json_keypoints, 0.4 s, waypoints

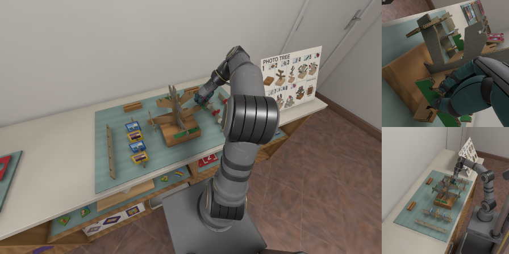R 424 -106 166, 26 -1 -97, -5 100 -2, 2, tips 13 32 105, 18 47 105, 3 46 105. Base. Head -23 51. Camera 10 128 577, 58 -25 -78, -39 -92 0
{"arm": {"points": [393.4, -105.2, 282.0, 424.8, -116.9, 166.3, 423.8, -94.7, 165.9], "thumb": [12.6, 31.8, 104.7], "index": [17.6, 46.9, 105.1], "middle": [3.0, 46.3, 105.3]}, "base": [0.0, 0.0, 0.000], "head": [-0.405, 0.888]}

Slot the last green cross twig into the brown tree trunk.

{"arm": {"points": [392.8, -104.4, 271.0, 424.4, -115.4, 155.4, 423.1, -95.5, 154.8], "thumb": [12.9, 37.9, 102.9], "index": [17.8, 43.4, 104.0], "middle": [3.3, 43.8, 104.0]}, "head": [-0.403, 0.887]}
